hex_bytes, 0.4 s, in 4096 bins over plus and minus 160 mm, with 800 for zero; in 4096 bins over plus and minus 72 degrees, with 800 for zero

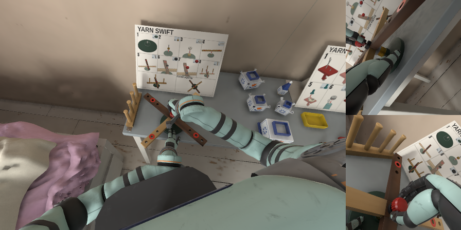R 23 575 332, -1 100 -1, -39 0 92, 23, tips 13 22 104, 18 58 105, 3 57 105. L 6 671 206, -14 99 5, -12 4 -99, 25, tips 47 -87 63, 23 -121 81, 4 -129 85. Base. Camera 671, 3 87 49, 100 -4 0

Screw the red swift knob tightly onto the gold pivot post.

8008008007FB805816A677EF71583780688E8147FD86D813800800800800800800E08800800800800800800800800800800800800
